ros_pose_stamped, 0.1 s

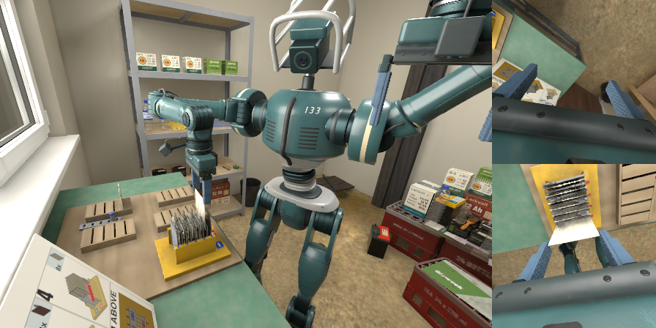R 380 -131 1046, -1 0 -100, -39 -92 0, 77. L 372 309 1306, 0 0 -100, 0 100 0, 110. Base. Camera 755 288 1350, -76 -54 -36, -59 80 5
right_pose: {position: {x: 0.3797, y: -0.1308, z: 1.0462}, orientation: {x: 0.980, y: -0.198, z: -0.004, w: 0.001}}
right_gripper: {position: 0.0767}
left_pose: {position: {x: 0.3721, y: 0.3090, z: 1.3062}, orientation: {x: -0.001, y: 1.000, z: 0.000, w: 0.000}}
left_gripper: {position: 0.1100}
base: {forward: 0.0000, left: 0.0000, turn_left: 0.000}

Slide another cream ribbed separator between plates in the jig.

right_pose: {position: {x: 0.3797, y: -0.1308, z: 1.0182}, orientation: {x: 0.980, y: -0.198, z: -0.003, w: 0.000}}
right_gripper: {position: 0.0670}
left_pose: {position: {x: 0.3720, y: 0.3090, z: 1.3062}, orientation: {x: -0.001, y: 1.000, z: 0.000, w: 0.000}}
base: {forward: -0.0002, left: -0.0001, turn_left: 0.000}
